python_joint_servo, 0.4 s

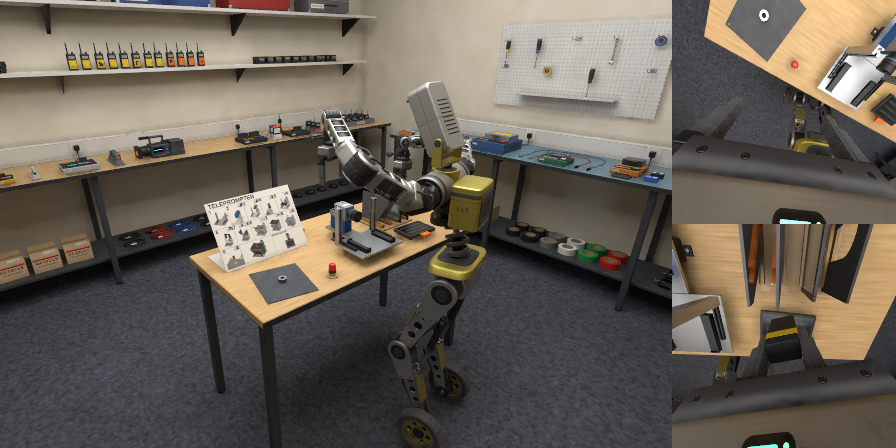R joints 118 73 -108 117 -79 95 43, 369 -320 247, -1 0 -100, 0 -100 0, 38. L joints 154 57 -121 101 -54 109 -139, 350 300 437, 0 0 -100, 0 -100 0, 110. Torso joints 432. Base. Camera -478 1480 874, 52 -76 -39, -82 -57 -1
right.servo_j([2.058, 1.270, -1.882, 2.033, -1.372, 1.653, 0.746])
right.gripper.move(0.038)
left.servo_j([2.688, 0.996, -2.103, 1.757, -0.937, 1.907, -2.431])
left.gripper.move(0.110)
torso.move(0.432)
base.move(0.000, 0.000, 0.000)

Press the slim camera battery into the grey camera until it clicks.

right.servo_j([1.965, 0.899, -1.838, 1.790, -1.322, 1.565, 0.961])
right.gripper.move(0.028)
